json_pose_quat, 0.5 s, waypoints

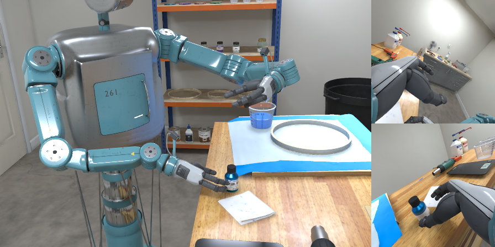R 512 104 52, 22 87 -44, 97 -24 0, 68, tips 15 5 126, 21 86 125, 4 89 125. L 572 107 324, -47 -84 -26, -87 49 0, 46, tips 15 -4 124, 15 -88 125, 6 -44 75. Camera 1312 -589 660, -75 54 -37, 60 80 -4
{"right": {"position": [0.512, 0.104, 0.052], "rotation": [0.326, -0.669, -0.522, -0.418], "gripper": 0.068, "thumb": [0.015, 0.005, 0.126], "index": [0.021, 0.086, 0.125], "middle": [0.004, 0.089, 0.125]}, "left": {"position": [0.572, 0.107, 0.324], "rotation": [0.524, 0.402, -0.684, 0.309], "gripper": 0.046, "thumb": [0.015, -0.004, 0.124], "index": [0.015, -0.088, 0.125], "middle": [0.006, -0.044, 0.075]}}

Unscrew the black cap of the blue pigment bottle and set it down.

{"right": {"position": [0.522, 0.145, 0.032], "gripper": 0.062, "thumb": [0.015, 0.008, 0.125], "index": [0.021, 0.083, 0.125], "middle": [0.004, 0.084, 0.125]}, "left": {"gripper": 0.032, "thumb": [0.015, -0.015, 0.125], "index": [0.015, -0.077, 0.125], "middle": [0.006, -0.044, 0.074]}}
